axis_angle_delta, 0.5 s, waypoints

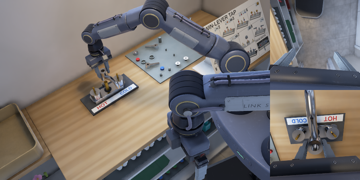R 511 -555 149, 0 0 -100, 96 29 0, 40. L 427 127 382, 0 0 -100, 0 100 0, 110. Base. Camera 591 428 974, -15 -69 -71, -93 35 -14

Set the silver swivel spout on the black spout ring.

right position: 0.3 -0.1 -2.5; rotation: 0.80 0.29 -0.52 0.7; gripper: 3.0
left position: 0.0 0.0 0.0; rotation: -0.62 -0.78 -0.02 0.1
base: 0.0 0.0 0.0
